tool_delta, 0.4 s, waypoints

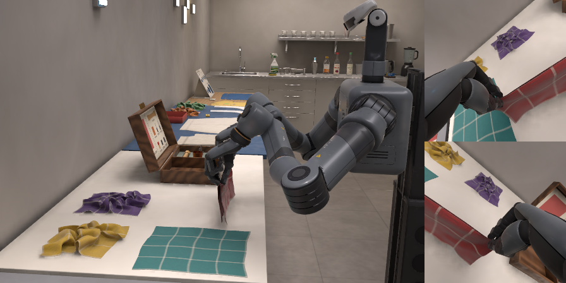R 54 424 1642, -2 100 -2, -100 -1 10, 0, tips 16 35 124, 24 50 125, 6 50 125, -14 43 56. L 26 424 1407, 1 100 1, 100 -1 -9, 0, tips 17 -36 124, 24 -51 125, 6 -50 123, -14 -43 56. Base. Camera 1415, 0 21 98, 100 -1 0

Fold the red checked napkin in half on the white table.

R500541511t503527488i499485493m500488493r500500500 L500459511500500500500t504470487i499517493m500510494r500500500 B500500500
